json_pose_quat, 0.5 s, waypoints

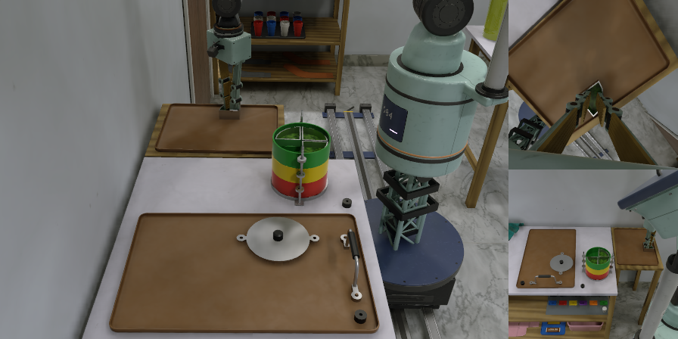R 587 -255 50, -1 0 -100, 34 -94 0, 21. Base. Camera 1088 1148 867, -31 -75 -59, -92 38 0
{"arm": {"position": [0.587, -0.255, 0.050], "rotation": [0.000, 0.985, 0.175, -0.003], "gripper": 0.021}, "base": [0.000, 0.000, 0.000]}

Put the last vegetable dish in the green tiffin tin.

{"arm": {"position": [0.587, -0.235, 0.091], "rotation": [0.001, 0.985, 0.174, -0.001]}}
